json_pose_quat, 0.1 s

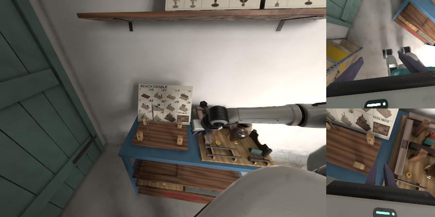R 405 -445 124, 43 -23 -87, -49 -87 -1, 21. L 300 230 348, 0 0 -100, 0 -100 0, 128. Base. Head -33 35. Camera 144 -48 602, 68 -45 -58, -54 -84 0
{"right": {"position": [0.405, -0.445, 0.124], "rotation": [0.060, 0.936, -0.246, 0.245], "gripper": 0.021}, "left": {"position": [0.300, 0.230, 0.348], "rotation": [0.000, -1.000, -0.001, 0.000], "gripper": 0.128}, "base": [0.000, 0.000, 0.000], "head": [-0.576, 0.615]}

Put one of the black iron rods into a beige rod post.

{"right": {"position": [0.393, -0.460, 0.119], "rotation": [0.089, 0.896, -0.371, 0.227]}}
